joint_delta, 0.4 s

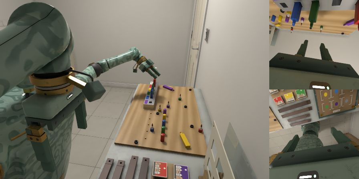R joints 157 39 -87 106 -96 141 -158, 377 -164 341, 0 0 -100, 0 -100 0, 110. L joints 125 101 -90 70 147 -83 -30, 479 676 174, 77 -25 -58, 31 95 1, 42. Torso joints 160. Base. Camera 572 -403 590, -20 88 -43, 98 22 -1

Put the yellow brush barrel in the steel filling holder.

L449458489599504481507500
